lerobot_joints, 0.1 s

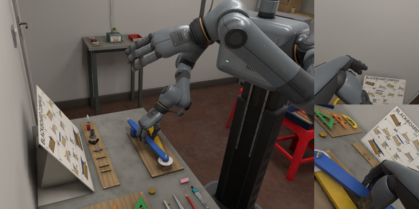R joints -12 40 -39 121 -12 -67 61, 422 -209 67, 0 -6 -100, 99 -14 1, 24, tips 17 25 124, 25 66 125, 6 66 125, -14 43 56. L joints 63 46 -24 86 -97 67 -129, 612 1 558, -10 -76 -64, -99 12 2, 96, tips 17 13 122, 29 -106 124, 6 -107 125, -18 -107 121. Torso joints 753. Camera 1057 527 791, -59 -64 -49, -76 65 6
{"right_j1.pos": -12.0, "right_j2.pos": 39.9, "right_j3.pos": -38.9, "right_j4.pos": 121.1, "right_j5.pos": -12.4, "right_j6.pos": -66.8, "right_j7.pos": 60.6, "right_grip.pos": 26, "right_thumb_x.pos": 16.8, "right_thumb_y.pos": 25.1, "right_thumb_z.pos": 123.8, "right_index_x.pos": 25.2, "right_index_y.pos": 66.0, "right_index_z.pos": 125.2, "right_middle_x.pos": 5.6, "right_middle_y.pos": 66.2, "right_middle_z.pos": 124.8, "right_ring_x.pos": -13.6, "right_ring_y.pos": 42.8, "right_ring_z.pos": 56.4, "left_j1.pos": 62.5, "left_j2.pos": 45.6, "left_j3.pos": -23.7, "left_j4.pos": 86.0, "left_j5.pos": -96.8, "left_j6.pos": 67.3, "left_j7.pos": -128.7, "left_grip.pos": 100, "left_thumb_x.pos": 16.8, "left_thumb_y.pos": 12.6, "left_thumb_z.pos": 122.0, "left_index_x.pos": 29.1, "left_index_y.pos": -105.9, "left_index_z.pos": 123.5, "left_middle_x.pos": 5.6, "left_middle_y.pos": -106.9, "left_middle_z.pos": 124.6, "left_ring_x.pos": -18.0, "left_ring_y.pos": -107.0, "left_ring_z.pos": 121.0, "t1.pos": 753.4}

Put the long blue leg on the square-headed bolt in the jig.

{"right_j1.pos": -12.0, "right_j2.pos": 40.1, "right_j3.pos": -38.7, "right_j4.pos": 121.9, "right_j5.pos": -12.2, "right_j6.pos": -67.5, "right_j7.pos": 60.3, "right_grip.pos": 28, "right_thumb_x.pos": 16.9, "right_thumb_y.pos": 24.2, "right_thumb_z.pos": 123.8, "right_index_x.pos": 25.2, "right_index_y.pos": 68.0, "right_index_z.pos": 125.2, "right_middle_x.pos": 5.6, "right_middle_y.pos": 68.3, "right_middle_z.pos": 124.8, "right_ring_x.pos": -13.5, "right_ring_y.pos": 42.9, "right_ring_z.pos": 56.4, "left_j1.pos": 62.5, "left_j2.pos": 45.6, "left_j3.pos": -23.7, "left_j4.pos": 86.1, "left_j5.pos": -96.8, "left_j6.pos": 67.3, "left_j7.pos": -128.6, "left_grip.pos": 100, "left_thumb_x.pos": 16.8, "left_thumb_y.pos": 12.6, "left_thumb_z.pos": 122.0, "left_index_x.pos": 29.1, "left_index_y.pos": -105.9, "left_index_z.pos": 123.5, "left_middle_x.pos": 5.6, "left_middle_y.pos": -106.9, "left_middle_z.pos": 124.6, "left_ring_x.pos": -18.0, "left_ring_y.pos": -107.0, "left_ring_z.pos": 121.0, "t1.pos": 753.4}
